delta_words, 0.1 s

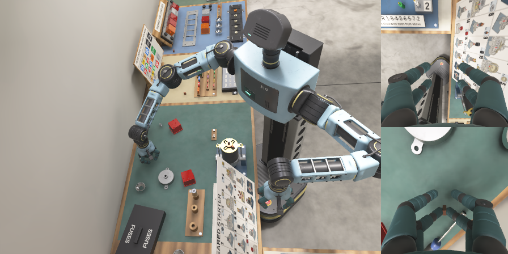R -417 1310 792, 0 100 0, -87 0 -49, 22, tips 19 -19 131, 19 19 131, -19 9 128, -19 -9 128. L 134 1044 415, 0 100 0, -100 0 7, 50, tips 19 33 131, 19 -33 132, -19 -33 131, -19 34 131. Base. Camera 2124, -13 80 59, 99 16 0

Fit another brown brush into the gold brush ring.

R up 15 tipaway 0 open 1t500500500i500500500m500478487r500522487 L right 0 open 1t500501500i500500500m500500499r500500499 B500500500
